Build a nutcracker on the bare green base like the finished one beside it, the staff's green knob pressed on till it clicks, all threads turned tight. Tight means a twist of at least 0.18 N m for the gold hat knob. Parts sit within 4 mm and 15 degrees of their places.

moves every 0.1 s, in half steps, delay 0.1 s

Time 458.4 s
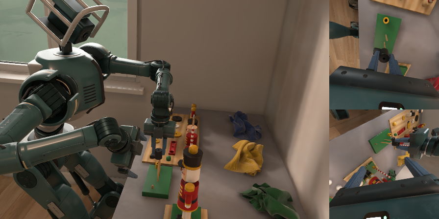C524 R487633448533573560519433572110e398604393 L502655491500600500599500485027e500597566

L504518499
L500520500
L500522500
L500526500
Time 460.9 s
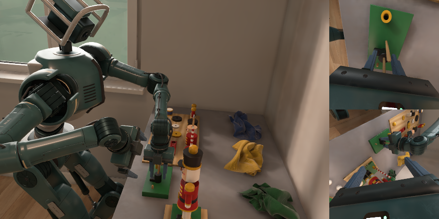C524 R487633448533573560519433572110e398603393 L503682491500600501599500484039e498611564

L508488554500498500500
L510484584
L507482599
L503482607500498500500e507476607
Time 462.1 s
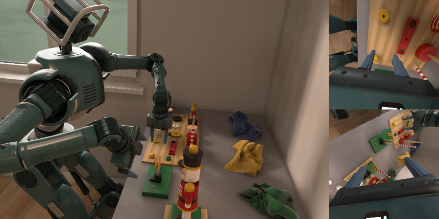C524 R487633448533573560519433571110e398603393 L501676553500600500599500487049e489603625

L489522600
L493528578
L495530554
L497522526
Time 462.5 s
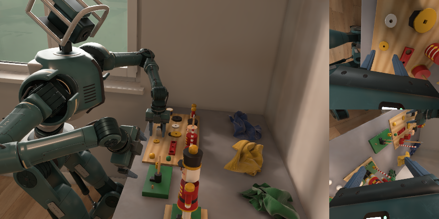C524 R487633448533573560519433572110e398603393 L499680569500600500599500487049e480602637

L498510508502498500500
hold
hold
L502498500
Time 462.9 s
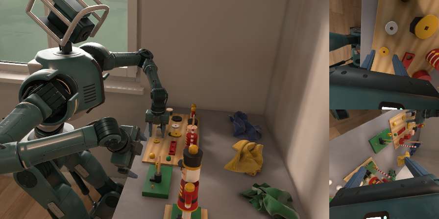C524 R487633448533573560519433572110e398603393 L499682571500600500599500488049e478603638

hold
L500502500
L500516498
L500530498
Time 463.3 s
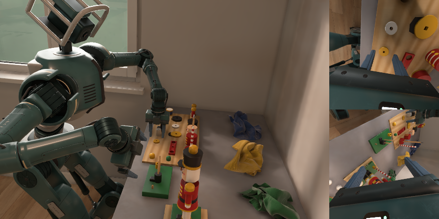C524 R487633448533573560519433572110e398603393 L499683571500600500599500488049e478603638

L500534498
L500530498498500498500
L500518500
L500506500
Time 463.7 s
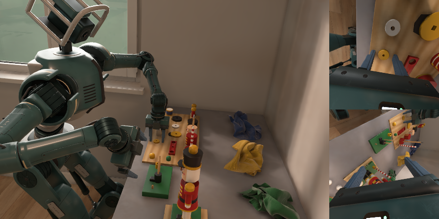C524 R487633448533573560519433572110e398603393 L499689570500600500599500488049e478606637

hold
L500500500500500500473
hold
hold
hold
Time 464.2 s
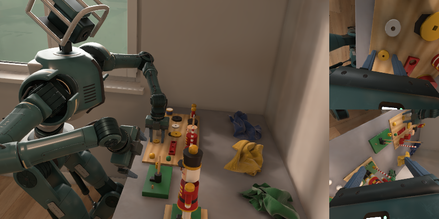C524 R487633448533573560519433572110e398603393 L499690570501600500599499488036e478607637

hold
hold
hold
L500500500500500500491
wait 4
L501474494
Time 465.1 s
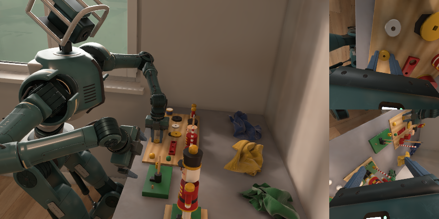C524 R487633448533573560519433572110e398603393 L499690570501600500599499488030e478607637

L501448486
L501430462
L502428437
L502434419e553476439
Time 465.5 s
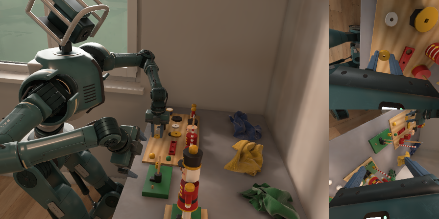C524 R487633448533573560519433572110e398603393 L500676563501600500599499488030e482603634

L502444409e557474426
L503454403
L503462403
L503466401500500502500
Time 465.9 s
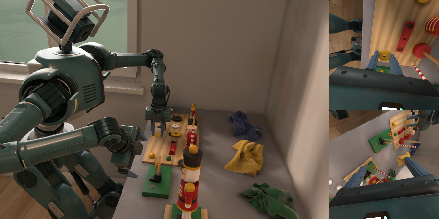C524 R487633448533573560519433572110e398603393 L500667545501600500599499488030e492599621

L504468399
L504470395
L504474395
L502478394e516486397
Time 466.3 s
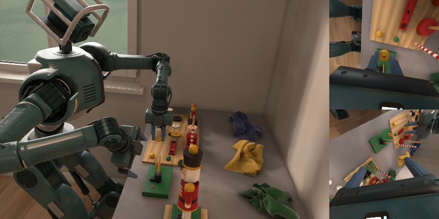C524 R487633448533573560519433572110e398603393 L501660524500600500599500488030e500597601

L502484396
L504492397
L504500399
L502508417
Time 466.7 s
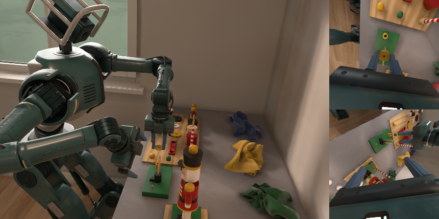C524 R487633448533573560519433572110e398603393 L502658499500600501599500488030e501596573

L501510441
L502508470
L502504490
hold
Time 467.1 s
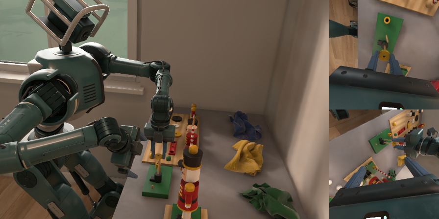C524 R487633448533573560519433572110e398603393 L502659490500600500599500488030e500598565

hold
hold
L500508498
L502516498
L502520498
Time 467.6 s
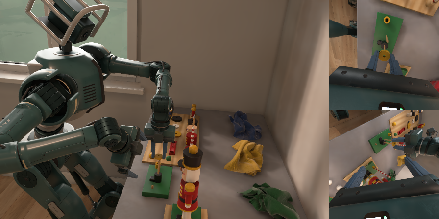C524 R487633448533573560519433572110e398603393 L503660490500600500599500488030e500599565

L500520498
L498522500
L500526500
L500544500e497518493
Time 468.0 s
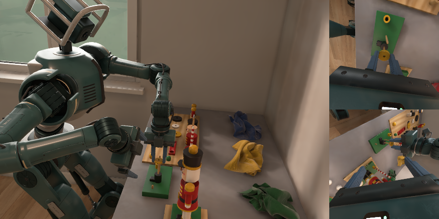C524 R487633448533573560519433572110e398603393 L503664490500600500599500488030e500601565

L500560500e496526491
L500558500e496526491
L500544500
L500524500
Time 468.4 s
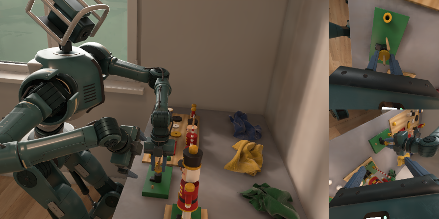C524 R487633448533573560519433572110e398603393 L503675490500600500599500488030e499606564

hold
hold
hold
L500502500500500500512
hold
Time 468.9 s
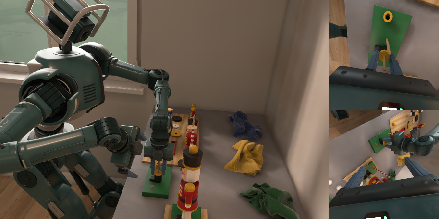C524 R487633448533573560519433572110e398603393 L503678490500600500599500488030e499607563

hold
hold
hold
hold
L503494525
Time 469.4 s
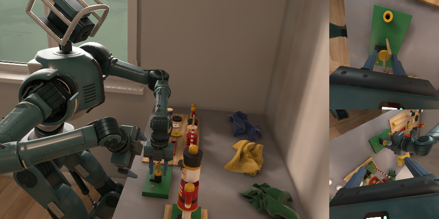C524 R487633448533573560519433572110e398603393 L503678490500600500599500488042e499607563

L506488552
L507484577
L506482593
L505482601
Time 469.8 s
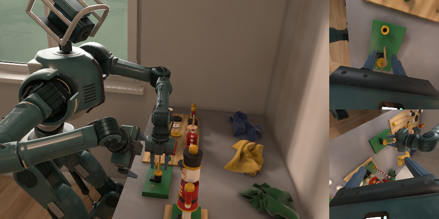C524 R487633448533573560519433571110e398603393 L504675502501600500599499488042e501605579

L502486602e499480598
L500488604e492478600
L500490604e485484599
L498494604e477490595
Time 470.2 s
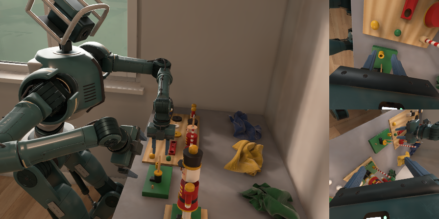C524 R487633448533573560519433571110e398603393 L504673522501600500599499488042e501602595

L498494602e469488596
Re500500500 L496496603e463488595
L496496603e455486593
L496498603
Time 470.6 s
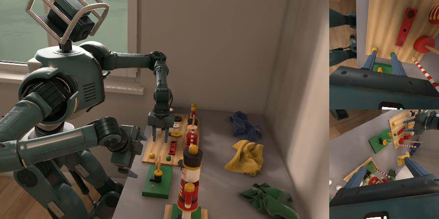C524 R487633448533573560519433571110e398602393 L503671544501600500599499488042e494599616

L498498604
L496504605
L496508603
L494514601
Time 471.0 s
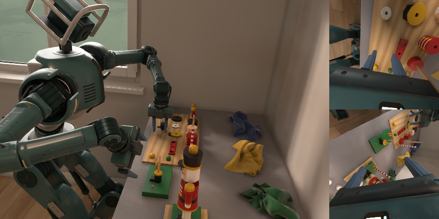C524 R487633448533573560519433571110e398603393 L502671569500600500599500488042e477598640

L496520595
L498526575
L498530551
L499520524
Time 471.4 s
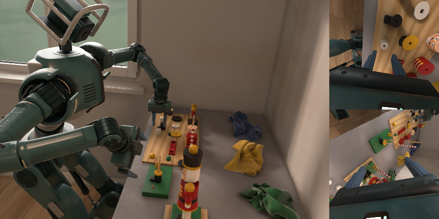C524 R487633448533573560519433572110e398603393 L501676587500600500599500488042e464599649

hold
hold
hold
L500518498
